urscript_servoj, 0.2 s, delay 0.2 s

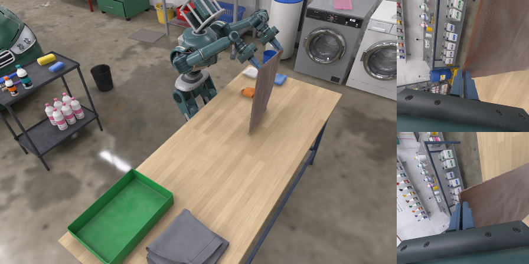R joints 127 44 -94 99 -104 77 -33, 568 -195 497, 80 0 -60, -60 0 -80, 3. L joints 118 20 -83 89 67 -88 -23, 573 48 496, 79 0 -61, -61 0 -79, 5. Torso joints 413. Base. Camera 1149 -1467 1350, -45 56 -69, 80 59 -4
servoj([2.2129, 0.7665, -1.6420, 1.7358, -1.8191, 1.3472, -0.5696]) # right
rq_move(248) # right
servoj([2.0589, 0.3555, -1.4460, 1.5477, 1.1745, -1.5283, -0.3936]) # left
rq_move(243) # left
set_torso([0.413])
set_base([0.000, 0.000, 0.0000])

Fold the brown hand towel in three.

servoj([2.2447, 0.7487, -1.6162, 1.6933, -1.8118, 1.3623, -0.5995]) # right
rq_move(255) # right
servoj([2.0968, 0.3413, -1.4232, 1.5069, 1.1705, -1.5377, -0.4275]) # left
rq_move(239) # left
